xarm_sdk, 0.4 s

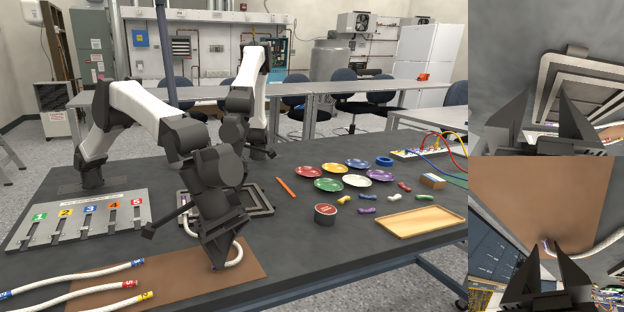R 566 -71 880, 27 35 -90, -96 21 -21, 30. L 281 106 880, -6 -26 -96, 97 -23 0, 55. Camera 980 -224 1266, -85 39 -35, 41 91 0
right.set_servo_cartesian([566.0, -71.5, 879.9, -166.9, 22.9, -97.0])
right.set_gripper_position(341)
left.set_servo_cartesian([280.5, 105.7, 880.1, 179.9, 15.4, 76.9])
left.set_gripper_position(623)

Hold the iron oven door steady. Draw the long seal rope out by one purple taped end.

right.set_servo_cartesian([565.3, -71.4, 879.5, -167.1, 23.0, -97.1])
right.set_gripper_position(119)
left.set_servo_cartesian([283.1, 104.1, 877.9, 179.0, 15.6, 76.5])
left.set_gripper_position(324)
